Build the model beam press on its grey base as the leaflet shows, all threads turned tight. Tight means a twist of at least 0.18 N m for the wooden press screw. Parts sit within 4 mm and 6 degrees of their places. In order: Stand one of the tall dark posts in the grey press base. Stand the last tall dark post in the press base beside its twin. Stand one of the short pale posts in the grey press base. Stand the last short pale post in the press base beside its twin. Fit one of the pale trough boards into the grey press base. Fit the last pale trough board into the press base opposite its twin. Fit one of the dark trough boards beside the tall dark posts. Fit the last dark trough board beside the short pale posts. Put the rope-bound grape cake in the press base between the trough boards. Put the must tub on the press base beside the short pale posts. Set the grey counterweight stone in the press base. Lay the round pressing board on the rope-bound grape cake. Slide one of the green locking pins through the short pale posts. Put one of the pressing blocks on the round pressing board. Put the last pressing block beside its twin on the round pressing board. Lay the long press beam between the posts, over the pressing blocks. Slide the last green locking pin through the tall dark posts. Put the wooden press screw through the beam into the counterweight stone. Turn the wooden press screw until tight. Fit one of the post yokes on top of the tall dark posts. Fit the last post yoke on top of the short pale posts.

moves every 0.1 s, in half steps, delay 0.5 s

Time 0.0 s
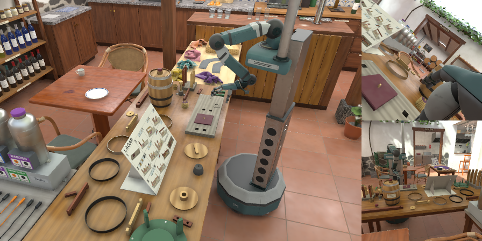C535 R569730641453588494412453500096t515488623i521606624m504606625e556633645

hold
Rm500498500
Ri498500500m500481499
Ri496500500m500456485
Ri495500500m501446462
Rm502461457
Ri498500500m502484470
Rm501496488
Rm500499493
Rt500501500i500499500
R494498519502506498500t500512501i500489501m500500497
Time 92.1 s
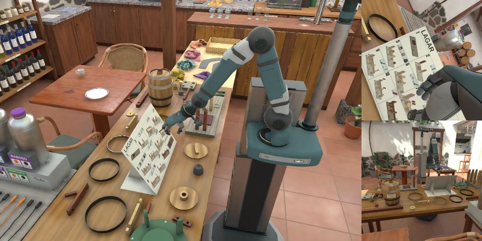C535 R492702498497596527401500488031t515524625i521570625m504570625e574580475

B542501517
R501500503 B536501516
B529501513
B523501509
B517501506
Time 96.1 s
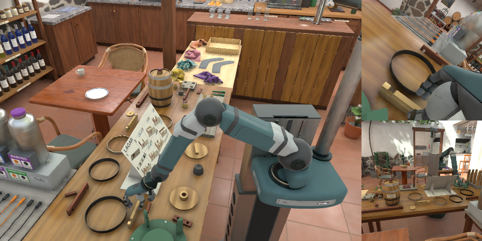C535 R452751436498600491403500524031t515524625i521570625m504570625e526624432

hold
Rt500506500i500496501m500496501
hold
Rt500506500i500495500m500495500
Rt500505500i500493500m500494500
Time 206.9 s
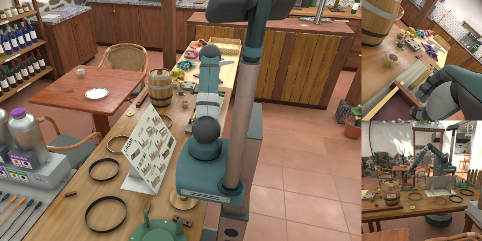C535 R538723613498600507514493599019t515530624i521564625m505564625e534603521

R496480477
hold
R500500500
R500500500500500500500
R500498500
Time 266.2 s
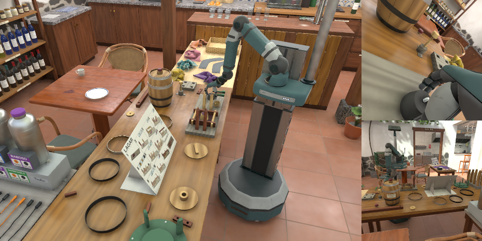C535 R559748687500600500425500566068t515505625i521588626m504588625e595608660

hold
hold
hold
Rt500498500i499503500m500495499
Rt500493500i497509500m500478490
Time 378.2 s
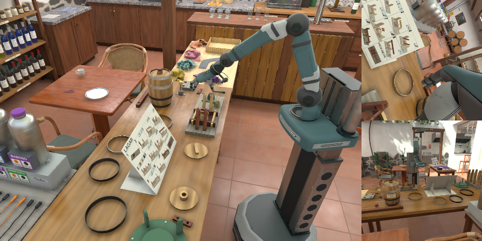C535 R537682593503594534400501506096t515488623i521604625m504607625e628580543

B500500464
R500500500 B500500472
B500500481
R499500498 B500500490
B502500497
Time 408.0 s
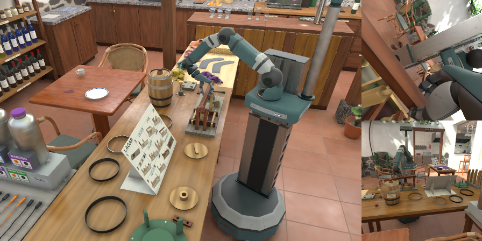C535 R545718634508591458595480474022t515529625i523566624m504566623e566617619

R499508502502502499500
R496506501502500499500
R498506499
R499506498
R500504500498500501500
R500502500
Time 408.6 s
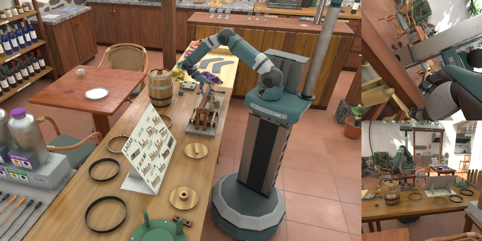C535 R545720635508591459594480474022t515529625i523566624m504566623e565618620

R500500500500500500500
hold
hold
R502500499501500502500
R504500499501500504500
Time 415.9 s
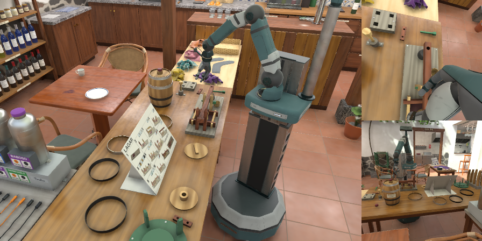C535 R532697649448579467560561552023t515520624i515573626m506544574e596583601

B496500491
B488500477
R503500503 B480501461
B474501448
R503500503 B469502439
B466502433
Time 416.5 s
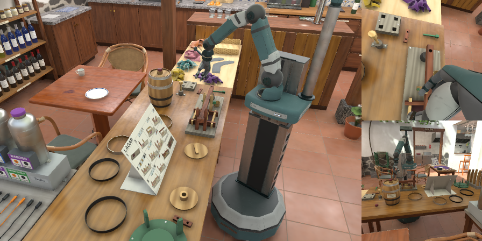C535 R533696650447579468559561553023t515520624i515573626m506544574e597583601

B465502431
B466502434
B469502440
B475501451
B482501465
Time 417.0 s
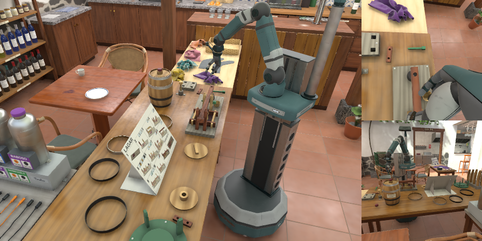C535 R558696680442579479569561540023t515520624i515573626m506544574e611583619

B490500480
R496500498
R496500498
hold
hold
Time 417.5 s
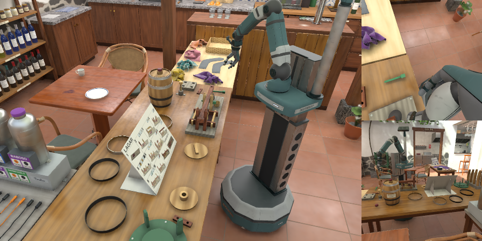C535 R591696705439579491575561525023t515520624i515573626m506544574e629583634

hold
R498526507510490502500
R497552513517480505500
R498564517521476504500
R500564518524474504500
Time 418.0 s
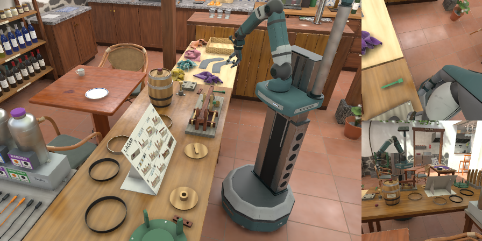C535 R592696706439579492576561524023t515520624i515573626m506544574e630583635

R500564516525474503500
R501564514524474501500
R504562517526476500500
R505562516527476498500
R504560515527476498500
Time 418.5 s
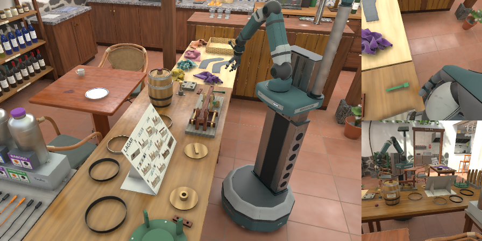C535 R591709709438578493568558545023t515520624i515573626m506544574e628587641

R504558515526476497500
R506558513526478494500
R506558513526478494500
R506554513528478493500
R507554512529480492500
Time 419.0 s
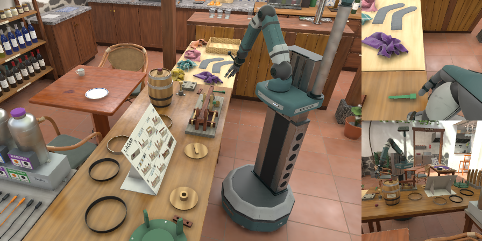C535 R592726713440580497554543572023t515520624i515573626m506544574e625596652

R507552512528482493500
R508548509526482491500
R506540508524486491500
R507532505518490493500
R504518502510494497500
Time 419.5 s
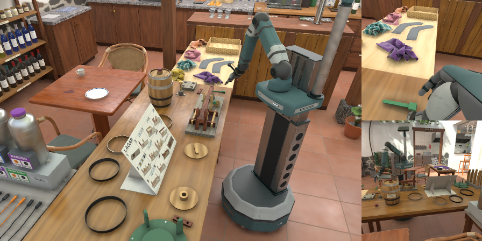C535 R593742717445583505538520590023t515520624i515573626m506544574e622609664

hold
R500498500500500500500
hold
hold
R482512507500496500500
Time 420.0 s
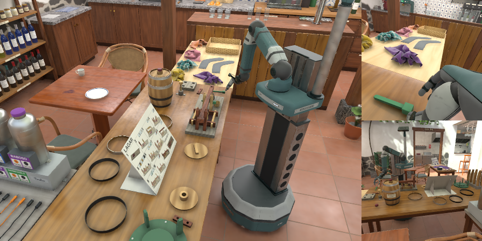C535 R595751719449585514528500596023t515520624i515573626m506544574e620621671

R468524511500494500500
R475532507
R493532504500498500500
R500528500
R500522500
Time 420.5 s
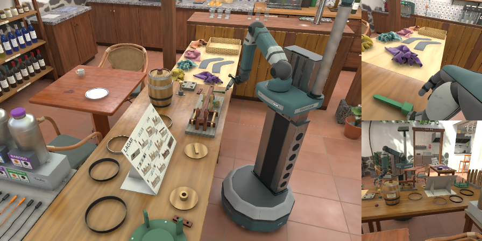C535 R593752720449585514527500596023t515520624i515573626m506544574e620622671

hold
hold
R502500499
hold
Rt501506500i500494500
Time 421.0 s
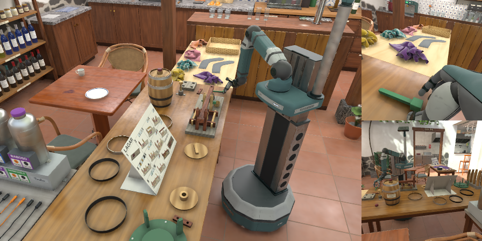C535 R590760721449585513525500597023t515520624i515573626m506544574e617630674

hold
Rt500506500i500494500
Rt500505500i500494500
Ri500494500
Rt500504500i500493500
Rt499504500i500493500
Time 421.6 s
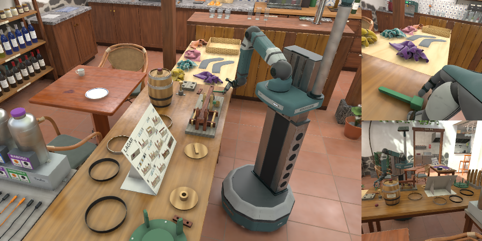C535 R590760721449585513525500597017t515524624i515569626m506544574e617630674

Rt500504500i501493500
Rt500503499i501496498
Rt500507498i501493497m500500498
Rt501511497i502489496m500500497
Rt501511497m500500497
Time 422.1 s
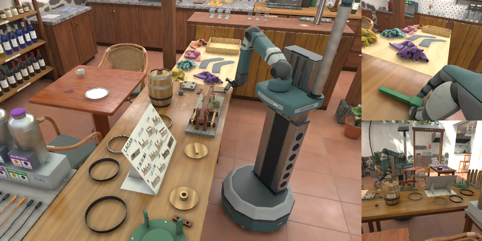C535 R590760721449585513525500597007t515530625i515561626m506544574e617630674

R500498500t501512497m500500497
R500488500m500500497
R500474500t501508498i501492498m500500497
R504458499t501505499i500495499m500500497
R509444498502500499500i500494498m500500497
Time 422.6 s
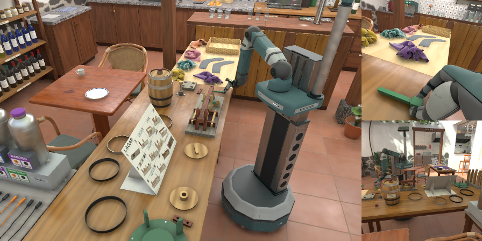C535 R590760721449585513525500597006t515530624i516559626m506544571e617630674

R512428496
R516414495500500497500
R518408493t501506498
R518406493502502499500t501508498i501493498
R518406493503500497500i501492498
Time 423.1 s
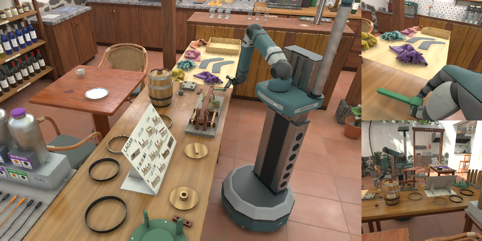C535 R591752721450585514525499597006t516530625i516559626m506544567e619622671

R518406493503500497500t501510497i502491497m500501498
R518410493i502490496
R516414495502502499500t501511497i502489496m500501498
R513426494t501510498i501490497
R509444495500500497500t500506499i500494499
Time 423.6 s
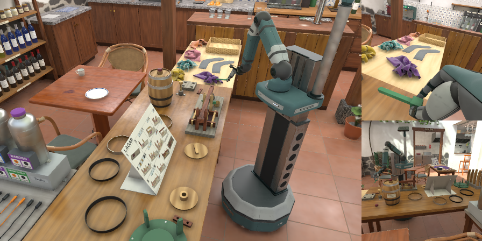C535 R596727719452586515525497597006t516530624i516559626m506544566e626600657

R504470499t500505499i500495499m500499501
Rm500499502
R500500500i501494498
Rm500500502
hold
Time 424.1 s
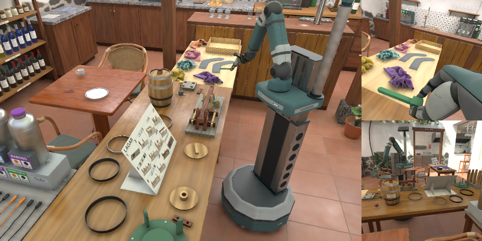C535 R600706718453587517526495596007t516531625i516559626m506545564e632586640

B500500505
B500500515
B500500526
R499500498 B500500536
B500500545
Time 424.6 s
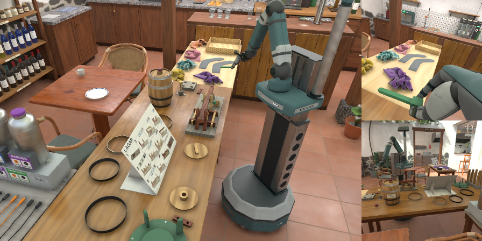C535 R600704718453587517526495596006t516530625i516559626m507544566e633585639

R497500500 B500500553
B500500561
B500500566
B500500571
R500500500500500500500 B500500576
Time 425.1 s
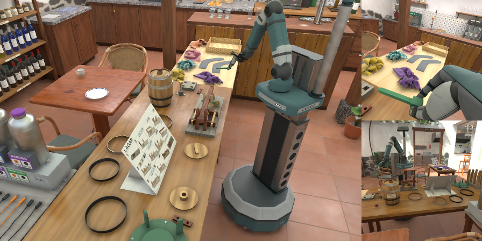C535 R589705711452587512516495599006t516530625i516559626m507544566e629585636

R499500498 B500500578
B501500580
B501500579
B500500578
B500500575
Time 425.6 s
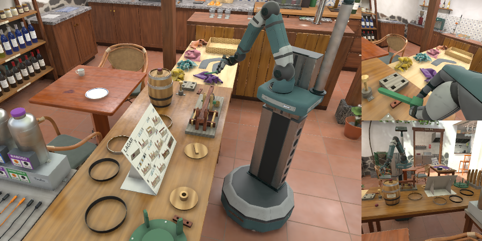C535 R564705689450587499490495599006t516530625i516559626m507544566e622585628

B500500570
B500500564
B500500557
B500500549
R500500502 B500500540
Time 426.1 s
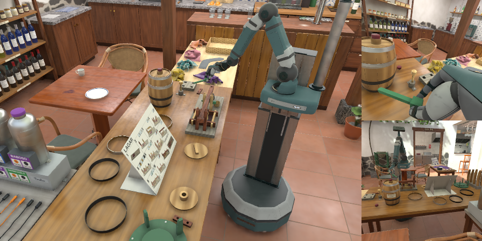C535 R543705658453587484461495592006t516530625i516559626m507544566e617585616

B500500531
B501500521
B501500511
R502498500 B502500503
B507500499
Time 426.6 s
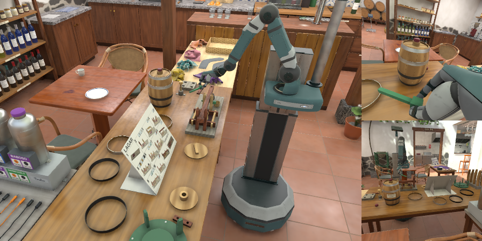C535 R535705633457587475443495582006t516530625i516559626m507544566e616585607

R500500500 B515500499
B523500500
B531500501
B538500501
B544500501
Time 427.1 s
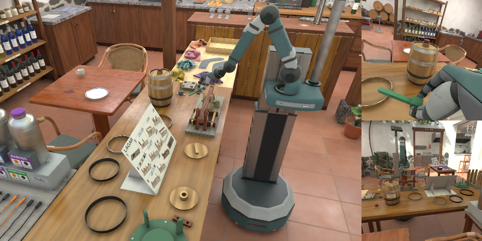C535 R534704627458587473440495580006t516530625i516559626m507544566e616585604

B549500500
B554500500
B559500500
B564500500
B567500499
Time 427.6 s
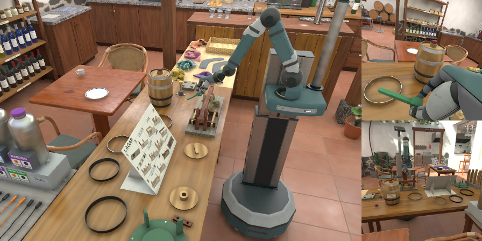C535 R530705610458587473440495580006t516530625i516559626m507544566e612585587

B569500499
B570500499
B571500499
B571500499
B570500499
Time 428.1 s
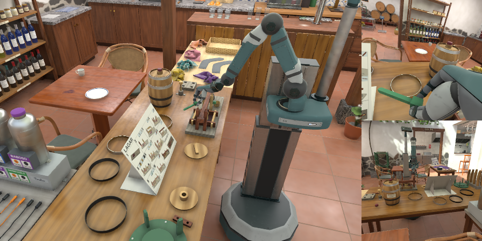C535 R524705577458587474440495580006t516530625i516559626m507544566e606585554

B568500500
B565500500
B562500499
B558500499
B553500499
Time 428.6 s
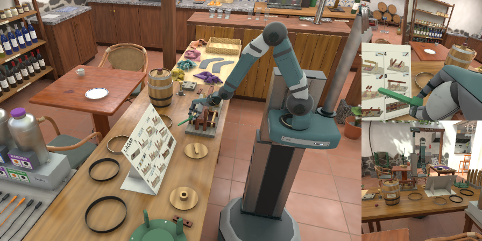C535 R516705540458587474440495580006t516530625i516559626m507544566e598585517

B547500500
B541500500
B534500500
B527500499
B520500500
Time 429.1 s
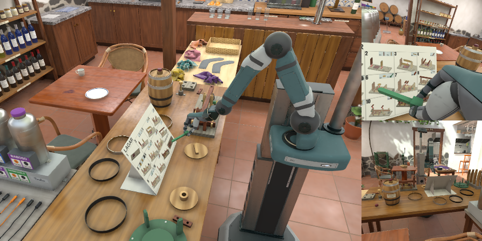C535 R509705507458587474440495580006t516530625i516559626m507544566e591585484

B512500500
B505500499
B501500494
B500500485
B500500474
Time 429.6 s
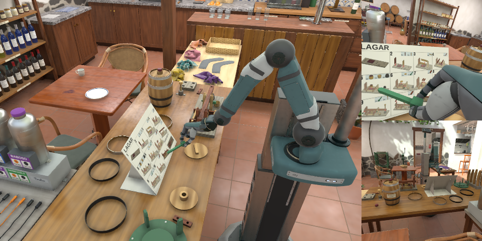C535 R506705490458587474441495580006t516530625i516559626m507544566e588585467

R500500500 B500500464
B500500455
B500500446
R500500502 B500500440
B500500433
